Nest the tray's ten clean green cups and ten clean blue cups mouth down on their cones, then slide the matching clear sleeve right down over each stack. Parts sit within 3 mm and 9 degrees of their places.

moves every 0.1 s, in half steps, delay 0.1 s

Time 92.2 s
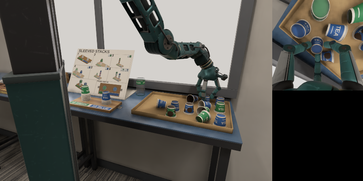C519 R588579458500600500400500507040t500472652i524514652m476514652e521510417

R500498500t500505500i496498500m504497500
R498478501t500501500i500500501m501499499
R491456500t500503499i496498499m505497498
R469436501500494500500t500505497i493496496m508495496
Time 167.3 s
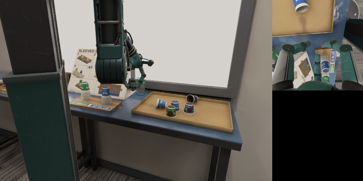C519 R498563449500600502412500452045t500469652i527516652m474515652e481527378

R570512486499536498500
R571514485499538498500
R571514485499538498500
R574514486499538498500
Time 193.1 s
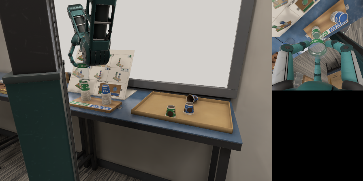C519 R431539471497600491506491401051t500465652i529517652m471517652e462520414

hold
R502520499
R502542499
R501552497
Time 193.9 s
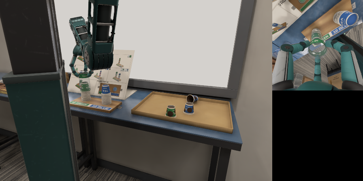C519 R431553470497600491505491401051t500465652i529517652m471517652e465522408

R500546500
R500544500
R499538498
R500528500
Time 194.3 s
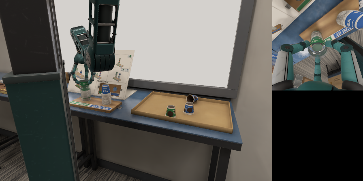C519 R431562470497600491505491401051t500465652i529517652m471517652e467524405

R500522500t500505498i494496498m506496498
R500514500t500502499i498499499m502499499
Rt500499500i501500500m499500500
Ri501501500
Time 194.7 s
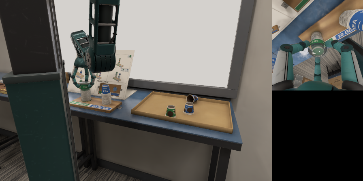C519 R431566470497600491505491401052t500465652i529517652m470517652e468524404

Rt500498500i501501500m499501500
Rt500497500i502501500m498501500
Rt500494500i505503500m494503500
Rt500494500i506504500m493504500
Rm495503500
hold
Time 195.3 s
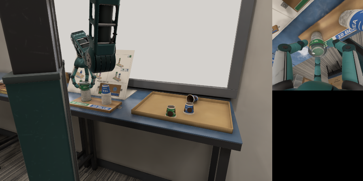C519 R431566470497600491505491401064t500459652i534520652m465520652e468524404

R500474500
R500438500
R480438513502494499500
R452466529502486499500
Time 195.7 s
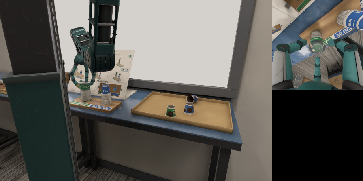C519 R431560470496600491505491401069t500457652i537521652m463521652e467524405

R430488543502482499500
R418494550504480498500
R414494552506480499500
R414494552507480501500
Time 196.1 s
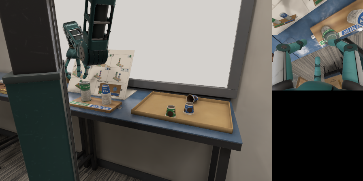C519 R418555479499600493517493402069t500457652i537521652m463521652e458518415

R416496551507480501500
R416496551507480501500
R419504549505480502500
R425514546505482502500
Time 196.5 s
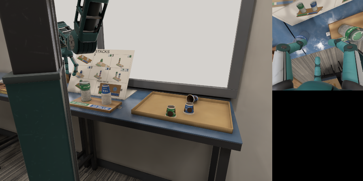C519 R399555490500600497532497405069t500457652i537521652m463521652e446508425

R443522534505488502500
R467526519505494502500
R489520508503496501500
hold
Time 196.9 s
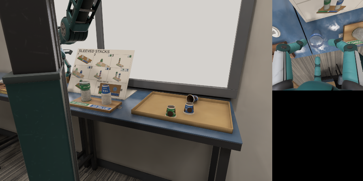C519 R387559497501600499541499409069t500457652i537521652m463521652e438497432

R501500502501500502500
hold
R500502500
R501514502
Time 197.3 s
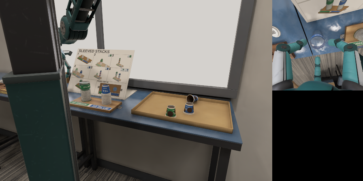C519 R387560498500600500542500409069t500457652i537521652m463521652e438497433

R505532504t500501500m501500500
R505540506i498499500m502499500
R504536503t500505499i494496499m506496499
R501524502t500503500i498499500m502499500
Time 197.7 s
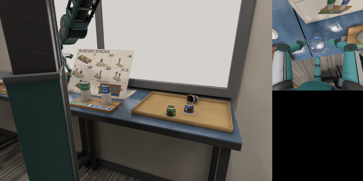C519 R387565499500600499542499409068t500457652i537521652m463521652e437495434

Rt500507500i495497500m506497500
R499504498t500509501i497498501m503498501
Rt500504501
R500492500t500504500i497498500m504498500
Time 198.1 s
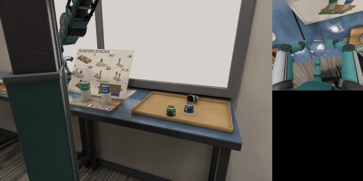C519 R387569499500600500542500409055t500465652i532518652m469518652e437494435

R502478499t500502499i498499499m502499499
R516462496500506500500t500506498i494497498m506497498
R540452490500512500500t500509497i490494497m510494497
R559442483500514500500
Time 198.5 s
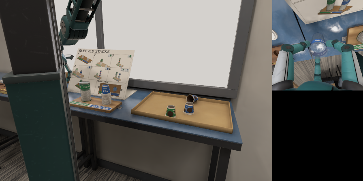C519 R388564498500600500540500408053t500467652i531518652m470518652e438497433

R569432477500516500500
R576428474499520498500
R583434473499522498500
R584440470497522499500
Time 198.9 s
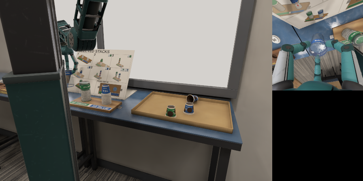C519 R403550494499600501529501404051t500468652i530517652m470517652e448508426

R585444464497522499500
R587450459499522498500
R590460453498520496500
R590476448496522497500
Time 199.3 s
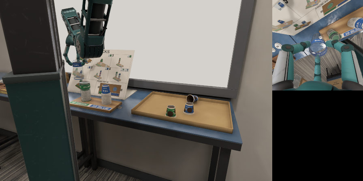C519 R421538486499600501513501401051t500468652i530517652m470517652e456514421

R591492446497524499500
R591502441499524498500
R588504436499522498500
R582504432497520499500
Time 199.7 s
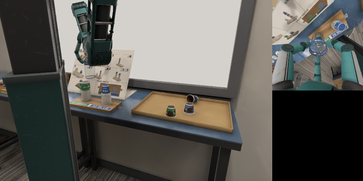C519 R440535475499600501496501400051t500468652i530517652m470517652e465521413

R581504431497520499500
R568510444498516496500
R551518460498510496500
R529514478499506498500
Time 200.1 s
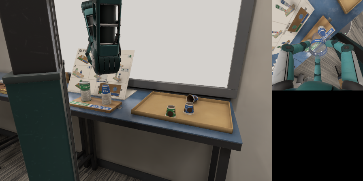C519 R457536461499600501482500402051t500468652i530517652m470517652e473525401

R511506492
hold
hold
R500522500
